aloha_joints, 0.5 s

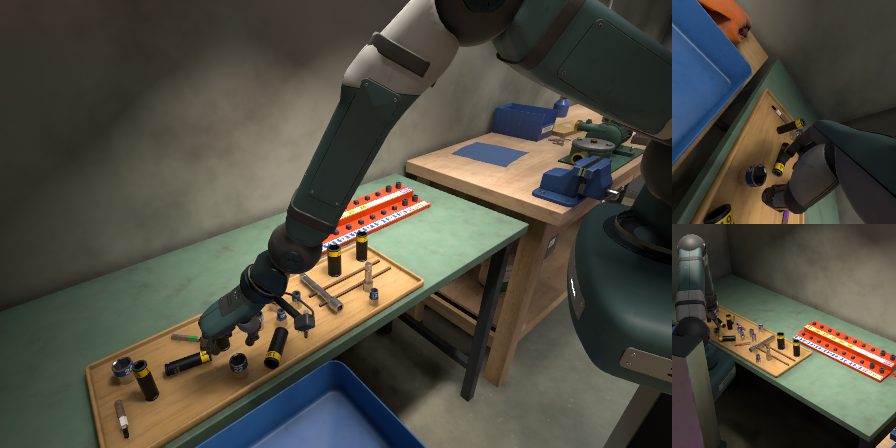R joints -26 53 100 -13 -28, 616 270 78, 24 -20 -95, 66 75 0, 26, tips 15 19 124, 15 75 126, 6 44 74. Torso joints 758. Base. Camera 239 556 554, 44 -75 -49, -87 -49 -3
[-0.459, 0.917, 1.743, -0.234, -0.497, 0.27, 0.015, 0.019, 0.124, 0.015, 0.075, 0.126, 0.006, 0.044, 0.074, 0.758, 0.000, 0.000, 0.000]

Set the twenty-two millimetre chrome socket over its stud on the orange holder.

[-0.470, 0.948, 1.745, -0.267, -0.526, 0.27, 0.015, 0.019, 0.124, 0.015, 0.075, 0.126, 0.006, 0.044, 0.074, 0.758, 0.000, 0.000, 0.000]
